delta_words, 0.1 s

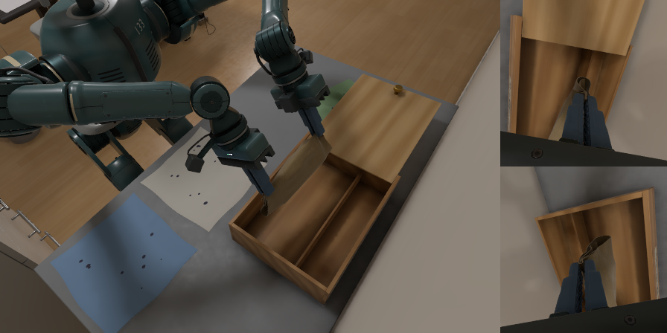R -4 544 346, 41 85 -32, -66 52 53, 6. L 112 543 493, 42 85 -32, 67 -53 -52, 4. Base. Camera 739, -5 80 59, 100 6 0

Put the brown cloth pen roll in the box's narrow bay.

R right 13 up 1 near 11 tipnear 2 tipright 1 close 1 L right 13 down 1 near 11 tipnear 2 tipright 2 close 4
